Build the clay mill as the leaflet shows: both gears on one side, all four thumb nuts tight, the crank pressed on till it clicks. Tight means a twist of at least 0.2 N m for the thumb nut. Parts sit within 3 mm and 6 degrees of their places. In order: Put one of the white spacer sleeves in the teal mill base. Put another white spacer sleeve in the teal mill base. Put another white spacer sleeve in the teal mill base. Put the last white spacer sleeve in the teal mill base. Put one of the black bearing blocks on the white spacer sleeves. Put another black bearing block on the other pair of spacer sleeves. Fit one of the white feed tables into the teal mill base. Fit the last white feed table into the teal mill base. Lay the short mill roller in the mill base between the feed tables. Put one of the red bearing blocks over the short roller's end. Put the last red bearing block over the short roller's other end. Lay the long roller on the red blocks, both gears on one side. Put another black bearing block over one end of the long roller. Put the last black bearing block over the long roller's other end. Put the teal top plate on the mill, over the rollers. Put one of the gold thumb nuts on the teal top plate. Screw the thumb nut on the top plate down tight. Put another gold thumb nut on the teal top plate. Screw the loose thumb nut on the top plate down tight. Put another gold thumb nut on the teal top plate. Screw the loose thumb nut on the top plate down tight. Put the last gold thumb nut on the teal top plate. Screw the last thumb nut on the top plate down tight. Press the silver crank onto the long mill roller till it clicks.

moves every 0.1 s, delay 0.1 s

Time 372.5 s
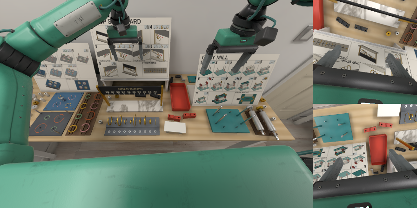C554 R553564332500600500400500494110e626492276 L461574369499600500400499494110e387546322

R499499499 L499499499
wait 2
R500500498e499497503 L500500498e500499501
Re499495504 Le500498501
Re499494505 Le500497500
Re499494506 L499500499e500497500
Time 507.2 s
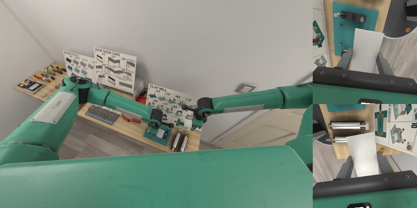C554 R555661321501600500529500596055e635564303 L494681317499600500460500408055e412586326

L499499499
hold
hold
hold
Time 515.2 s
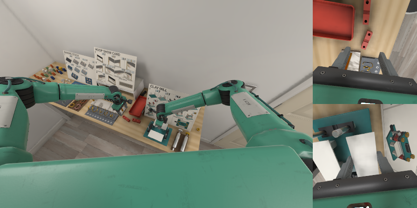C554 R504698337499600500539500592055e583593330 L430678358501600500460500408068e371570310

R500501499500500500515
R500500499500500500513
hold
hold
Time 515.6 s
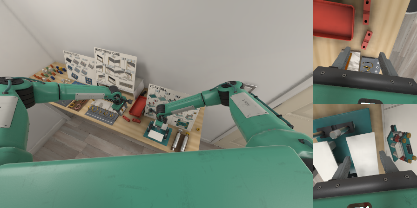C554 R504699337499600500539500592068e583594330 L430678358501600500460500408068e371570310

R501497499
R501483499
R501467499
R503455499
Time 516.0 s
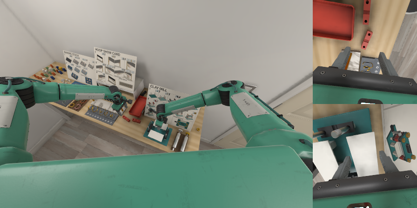C554 R504695337499600500539500592068e585590331 L430678358501600500460500408068e371570310

R508452497500501500462e514470505
R525458494
R543468490499502500500
R556485488499502499500
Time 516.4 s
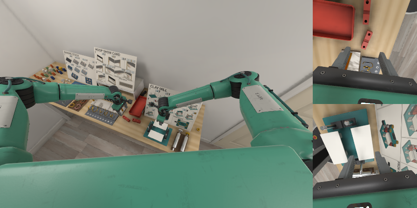C554 R514675335499600500540500592030e598578330 L431678358501600500460500408068e371571310

R560500488499502499500
R559518488499503500500e543499474
R552528489500503500500
R541528491
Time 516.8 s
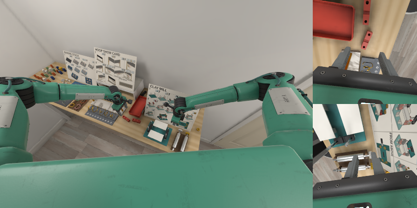C554 R534679332499600500543501590030e616577320 L430678358500600500460500408068e370571310

R529522493500501499500
R515512496
hold
hold
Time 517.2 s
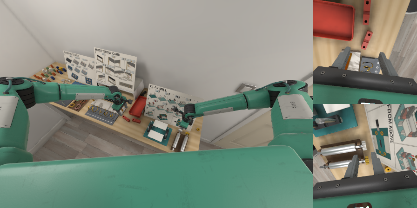C554 R545687330500600500544500590030e621579315 L430678358500600500460500408068e370571310

hold
hold
hold
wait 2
R498511498500500500495
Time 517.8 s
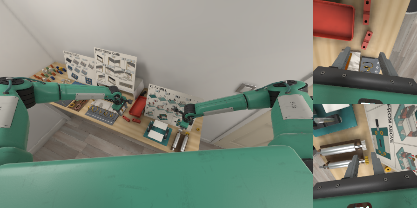C554 R545687330500600500544500590030e621579315 L430678358500600500460500408068e371571310

R498523498
R498530498
R498529499e488516504
R499525498e489513504
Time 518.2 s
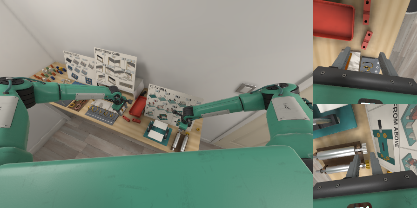C554 R544698329500600499544500590025e616586316 L430678358500600500460500408068e371571310

R500520499
R500513500
R500506499
R500501499
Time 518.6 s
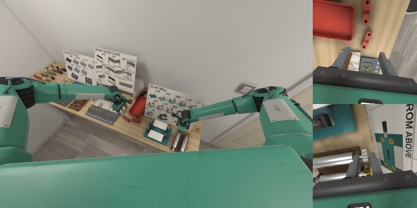C554 R544705329500600500544500590025e614589317 L430678358500600500460500408068e371571310

hold
R500499499500500500475
hold
hold
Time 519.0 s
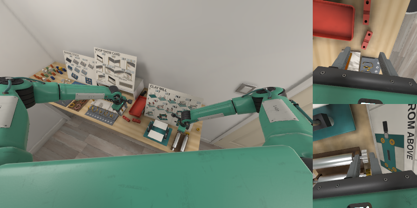C554 R544705329500600500544500590011e614589317 L430678358500600500460500408068e371571310

hold
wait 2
R500485499
R501469499501501500500
R500458499500503501500
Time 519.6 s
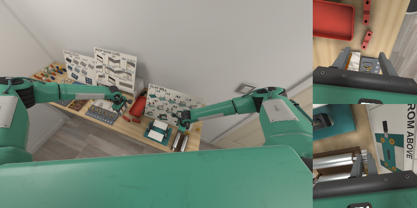C554 R544701329500600500544499590012e617586316 L430678358501600500460500408068e371570310

R500454497499507501500e513475498
R500447498499517500500e515473496
R499443498500527500500e516478492
R494446496499533500500e512483494
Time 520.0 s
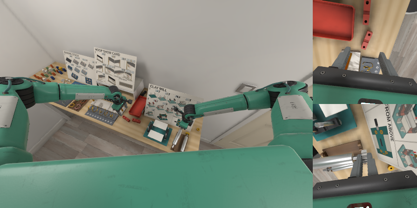C554 R544677329500600501564499576012e624576313 L430678358500600500460500408068e371571310

R488452494499536500500e504489499
R476464491499537500500e492497508
R464477486499536500500e480508516
R454489480499536501500e467517522
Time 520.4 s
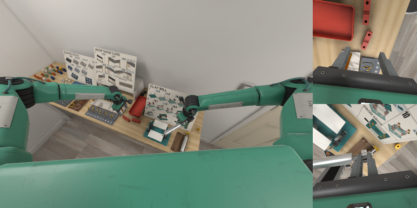C554 R537663327500600501592500539012e621575316 L430678358500600500460500408068e370571310

R452499476500536501500e463525521
R464517480500536501500e470531512
R480533486500535501500e482536500
R494537493500529501500e492532493
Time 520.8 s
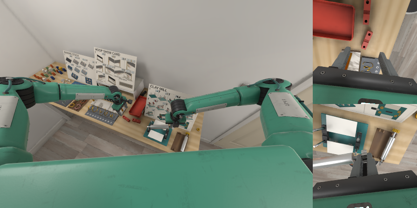C554 R521666319501600501599499486012e609587321 L431678358501600500460500408068e371571310

R500531497500521501500e497524492
R501518499500512502500e500512494
hold
hold
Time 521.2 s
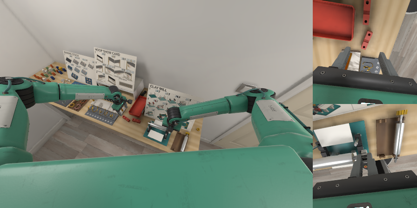C554 R519678318500600500592500460012e608594319 L430678358500600500460500408068e370570310

hold
R501509500501499501500
R501519501502499502500
R501525501
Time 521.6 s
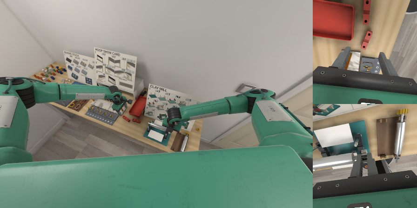C554 R520682318500600501592501461012e608596318 L430678358501600500460500408068e371571310

R500524500
R500522500
R500519499e495507499
R500513499
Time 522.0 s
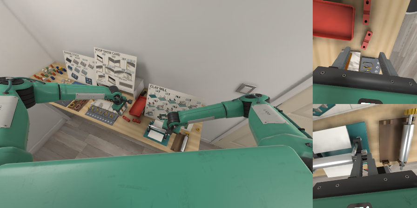C554 R519691318499600501592501461012e606601317 L430678358501600500460500408068e371571310

R500508499
R500506499
R500505499
R500502499
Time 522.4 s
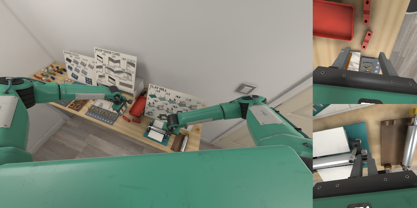C554 R520696318499600501592501461012e605602316 L430678358501600500460500408068e371571310

hold
hold
R500502499
R500506500
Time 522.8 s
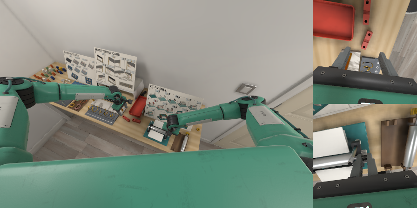C554 R520697318499600502592501461012e605603316 L430678358501600500460500408068e371571310

hold
R500501499500500501514
R501499499500500500512
R501498499
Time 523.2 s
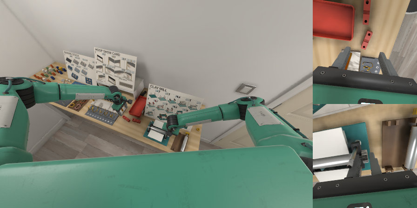C554 R519698319499600501592502462024e605604316 L430678358501600500460500408068e371571310

hold
R500496499 L499497497
R500484498 L493486491
R500470499 L486474485
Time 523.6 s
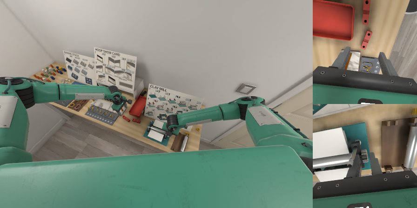C554 R519693318499600501592502462024e605602316 L428674356500600500460500408068e369569308

R498458499501499500500e506479508 L483469483e479479484
R494454501502496500508e501476512 L485472483
R482457510504486500500 L491483490
R468464519507475499500 L497495496
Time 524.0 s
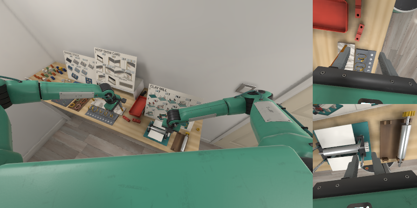C554 R514676322498600506597503475032e605594322 L423665352501600500460500408068e361562303

R459469525510468499500
R455474527511466499500e460477527
R454482525511466500500e461479523
R455491524511466502500e466486516
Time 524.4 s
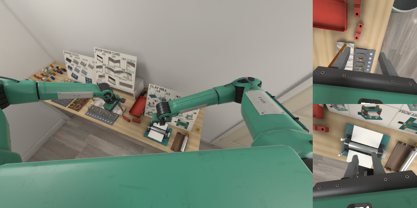C554 R498667331494598518598503518032e589585331 L423666351501600499460500408068e361562302

R456503523510465504500e472494510
R457514522510465506500e475500507
R458525522509465508500e476506504
R459532521508466508500e478512501
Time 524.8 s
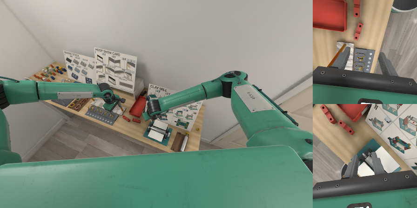C554 R476674343473593523572503570032e578584335 L423666351501600500460500408068e361562302

R460535519508466509500e475513500
R462535517508467509500e471510501
R470529514506473508500e472506501
R478521510505481506500e476503501
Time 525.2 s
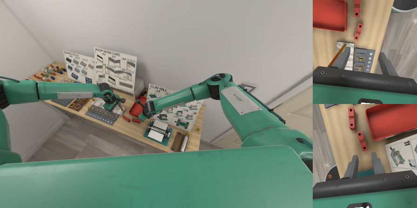C554 R461687350455588516535501594032e566588335 L423666351501600500460500408068e361562302

R489510505503490504500e485500501
R498503501e495501500
Re499501500
R503500498500500500500
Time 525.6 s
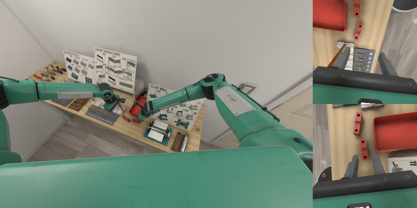C554 R459689351452586515530500595032e563588336 L424666351501600500460500408068e361562302

hold
hold
hold
hold
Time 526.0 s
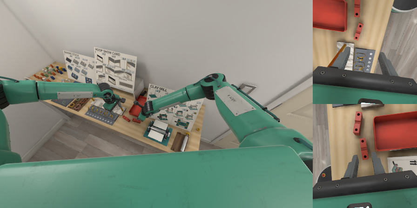C554 R460689351452586515530500595032e563588336 L423665351501600500460500408068e361562302

hold
R502499498
hold
R502499499
hold
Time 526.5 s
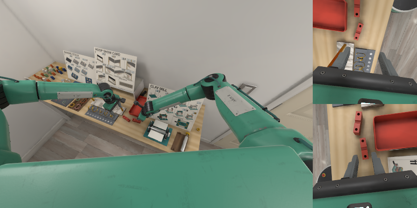C554 R460689351452586515530500595032e563588336 L423665351501600500460500408068e361562302

hold
R501511497500500500506
R500522496
R500528496
R500527498
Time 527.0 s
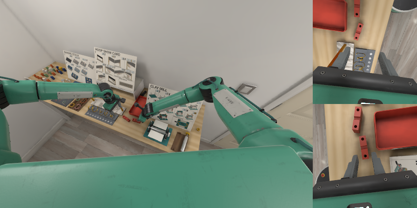C554 R460697350452587515530500595036e561593334 L423665351501600500460500408068e361562302

R501524498
R501519498e490511495
R501512499
R501506499
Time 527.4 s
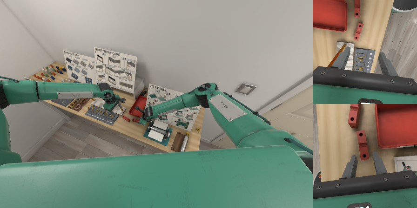C554 R459706350452586515530500596038e558599331 L423666351501600500460500408068e361562302

hold
hold
R501499498500500500463
hold
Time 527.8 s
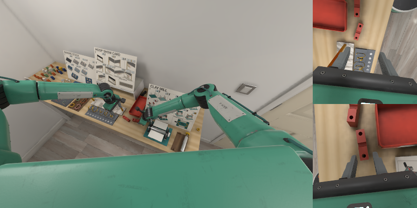C554 R459707350452587515530500595027e558599331 L423666351501600500460500408068e361562302

hold
hold
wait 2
R501484498 L496498494
R501469498 L490498489
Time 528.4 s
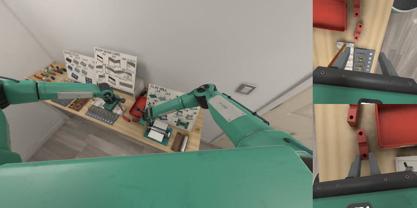C554 R459702349452586515530500595019e559598331 L422665350501600500460500408068e361562301

R501458498500498500500e507469513 L488499487
R500454497500494500500e503460515 L490499488
R501448497500486500500 L495499492
R504444495500478500500e507448513 L499499497
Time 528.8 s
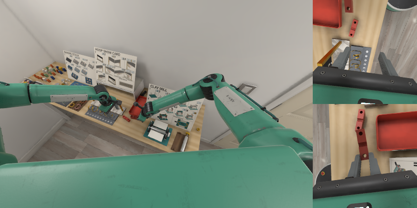C554 R459685349451587510520500598019e562582338 L418665346501600500460500408068e357561297

R513448492500472499500e519460507
R523455487499469500500e529474502
R536466482499468501500e542491496
R549478478499467501500e550504491
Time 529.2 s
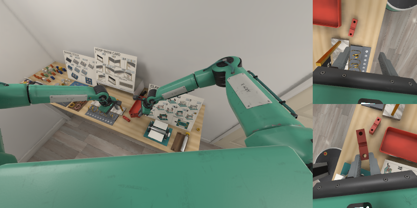C554 R468667345452587490478500598019e574569339 L419666346501600500460500408068e357561297

R558490476500467500500
R560498476500469500500
R560503477499470500500
R561507477499471500500
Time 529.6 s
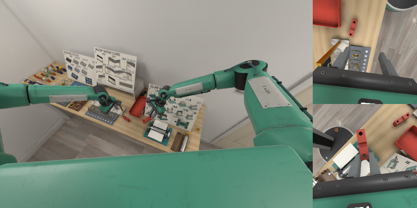C554 R492665335461587470438499578019e593572333 L418665346501600500460500408068e356561297

R561510478499471500500e532505485
R559514478499471500500e525504487
R551514482499475500500e518503490
R539511486500481499500
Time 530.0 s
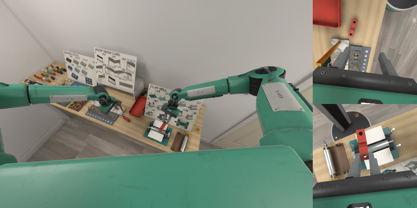C554 R518671327477587455411500545019e605574327 L418666346501600500460500408068e356561297

R524506491500489499500
R510502496500495500500
hold
R500500499
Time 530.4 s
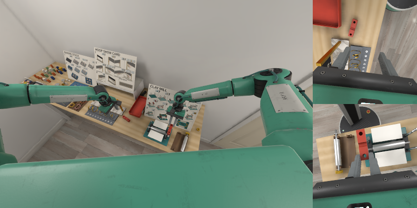C554 R522672325481587454408500538019e608574326 L418666346501600500460500408068e356561297

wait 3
R500499499
hold
hold
R493505501499501499500
R487510502
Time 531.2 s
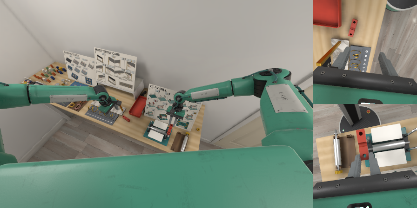C554 R522672326481587454408500539019e606574327 L418666346501600500460500408068e356561297

R490510502
R497508501
R501506500
R501505498
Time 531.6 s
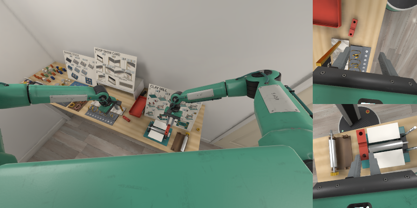C554 R518677326481586453408501539019e603577328 L418666346501600500460500408068e357561297

R501503498
hold
hold
R500499499
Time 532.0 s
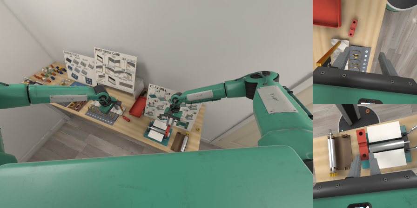C554 R518678326481586453408501539019e603578328 L418666346501600500460500408068e357561297

R500501499
R500513499
R500525499
R500531499
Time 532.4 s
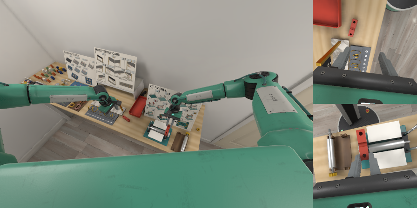C554 R518682327481586453408501539020e601582328 L418666346501600500460500408068e356561297

R500531500
R500524500e490514500
R500515499
R500506500
